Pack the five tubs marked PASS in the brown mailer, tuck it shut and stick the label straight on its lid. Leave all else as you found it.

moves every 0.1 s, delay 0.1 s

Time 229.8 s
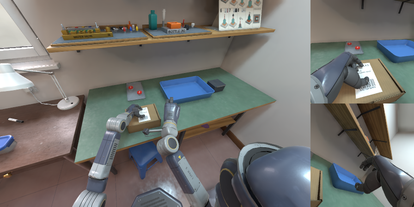C544 R519608354522557579503418558050t515514624i524579626m507579625r490540566l478539560e548635239 L476633365558573536536517408025t516480624i515424625m506457574r490460566l479461560e440633252 E484544

L504497487
L502506490
L501507494
Lt499500500
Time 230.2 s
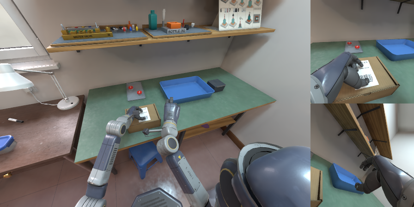C544 R519608354522556579503418557050t515514624i524579626m507579625r490540566l478539560e548635240 L477633361558573537536518408025t517480625i515424625m506457574r490460566l479461560e441634248 E484544

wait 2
Lt497503499
hold
L500501500t496504500
L499487499
L497472499t495508500i499496500
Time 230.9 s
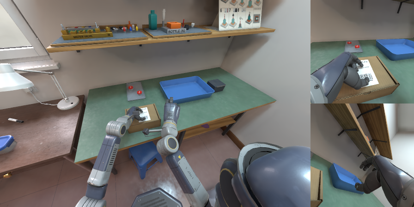C544 R519608354522557579503418557050t515514624i524579626m507579625r490540566l478539560e548635239 L477631360558573536536517408027t514482624i515424625m506457574r490460566l479461560e441634249 E484544

L483469498t500507500i500494500e491495512
L467475496t501505500
L457480494t502502500
L453482494
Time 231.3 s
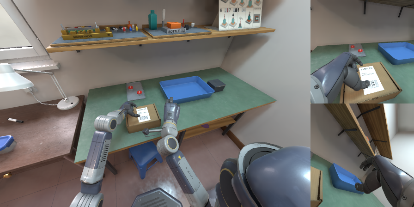C544 R519608354522556579503418557050t515514624i524579626m507579625r490540566l478539560e548635239 L465620359558573536536517408036t514489624i515419625m506457574r490460566l479461560e437632252 E484544

L452483494
L452483494
L454484494
L458485495
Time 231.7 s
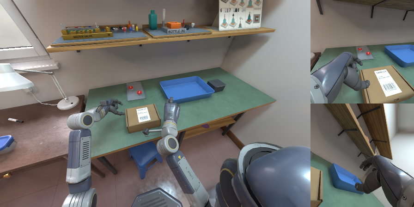C544 R519608354522556579503418557050t515514624i524579626m507579625r490540566l478539560e548635239 L443613357558573536536518408036t515489624i515419625m506457574r490460566l479461560e431630254 E484544

L472490496
L488495498
L497498499
hold
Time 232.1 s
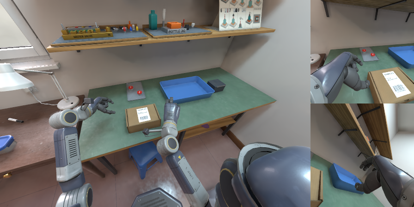C544 R519608354522556579503418557050t515514624i524579626m507579625r490540566l478539560e548635239 L436610356558573536535517408036t515489624i515419625m506457574r490460566l479461560e428629256 E484544

hold
hold
hold
hold
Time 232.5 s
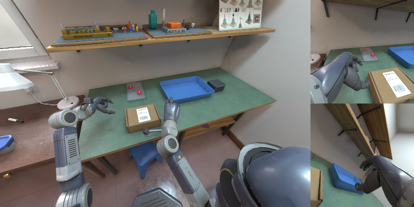C544 R519608354522556579503418557050t515514624i524579626m507579625r490540566l478539560e548635239 L436610356558573536536517408036t515489624i515419625m506457574r490460566l479461560e428629256 E484544

hold
hold
hold
hold
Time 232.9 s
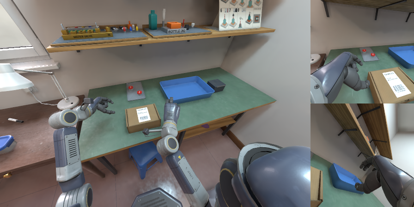C544 R519608354522556579503418557050t515514624i524579626m507579625r490540566l478539560e548635239 L436610356558573536536517408036t515489624i515419625m506457574r490460566l479461560e428629256 E484544

done
